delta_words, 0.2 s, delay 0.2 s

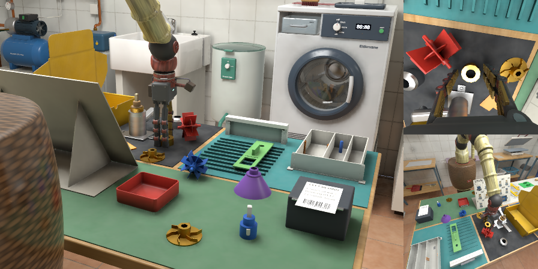R -102 467 1266, 1 100 2, -24 2 -97, 68. Base. Camera 491, 1 34 94, 100 -2 0

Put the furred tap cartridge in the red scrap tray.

R left 2 up 6 B500500500
